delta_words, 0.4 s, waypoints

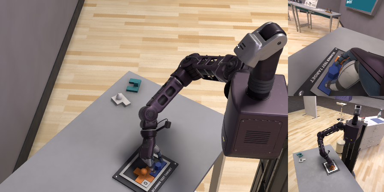R 40 1246 907, 42 88 -25, -50 -1 -87, 30, tips 13 11 105, 13 69 105, 5 36 57, -8 35 49, -18 33 44. Base. Camera 1282, -1 69 72, 100 1 0

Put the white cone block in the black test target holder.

R left 2 up 2 away 2 open 4t500497500i499502500m500500505r500499504l500500505 B500500500
